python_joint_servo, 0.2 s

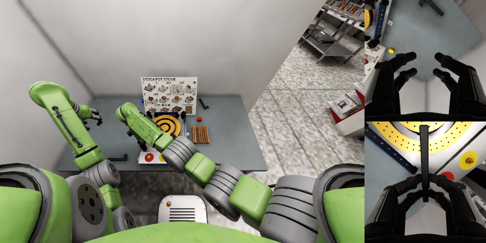R joints -50 37 33 23 143 112 -32, 456 243 153, 0 0 -100, -71 -71 0, 5, tips 18 -10 146, 18 11 146, -18 11 146, -18 -10 146. L joints 34 -15 82 64 65 -153 -26, 455 451 326, 23 15 -96, -56 83 -1, 34, tips 18 25 146, 18 -25 146, -18 -25 146, -18 25 146. Torso joints 826. Base. Head 0 55. Camera 106 3 842, 57 0 -82, 0 -100 0
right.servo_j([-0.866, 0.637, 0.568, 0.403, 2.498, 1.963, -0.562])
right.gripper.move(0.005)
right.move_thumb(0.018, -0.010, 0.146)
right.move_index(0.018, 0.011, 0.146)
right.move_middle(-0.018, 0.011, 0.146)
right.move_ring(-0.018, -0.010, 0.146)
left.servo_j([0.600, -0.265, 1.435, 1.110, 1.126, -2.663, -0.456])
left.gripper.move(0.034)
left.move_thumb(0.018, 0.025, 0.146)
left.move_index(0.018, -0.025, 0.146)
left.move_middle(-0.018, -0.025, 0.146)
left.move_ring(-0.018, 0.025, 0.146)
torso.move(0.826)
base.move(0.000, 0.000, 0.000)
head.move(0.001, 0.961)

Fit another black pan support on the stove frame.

right.servo_j([-0.872, 0.654, 0.517, 0.402, 2.510, 1.916, -0.540])
right.gripper.move(0.000)
right.move_thumb(0.018, 0.019, 0.127)
right.move_index(0.018, -0.031, 0.115)
right.move_middle(-0.018, -0.031, 0.115)
right.move_ring(-0.018, 0.031, 0.115)
left.move_ring(-0.018, 0.024, 0.146)
